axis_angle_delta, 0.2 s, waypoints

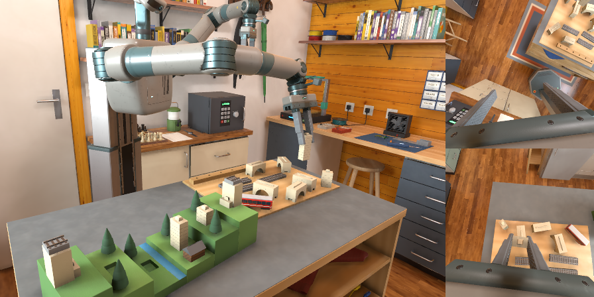R 752 -29 183, 29 -20 -94, -60 -80 -2, 35. L 388 400 435, 0 0 -100, 0 -100 0, 128. Base. Camera 835 -1153 470, -32 90 -29, 94 35 4

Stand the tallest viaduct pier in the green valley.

right position: -2.5 -6.4 2.4; rotation: -0.03 0.05 -1.00 8.0; gripper: 0.0
left position: 0.0 0.0 0.0
base: 0.0 0.0 0.0
